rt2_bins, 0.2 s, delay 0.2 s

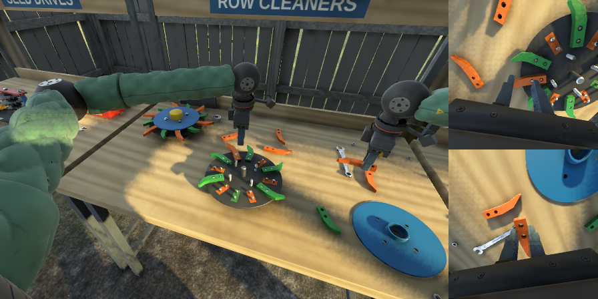R 710 -241 92, 1 -1 -100, -96 28 -1, 19. L 709 152 98, 0 0 -100, -99 -16 0, 32. Base. Camera 144 26 515, 74 25 -63, 31 -95 0

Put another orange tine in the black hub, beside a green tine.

0 113 162 128 129 129 156 255 155 148 120 128 128 158 180 128 128 128
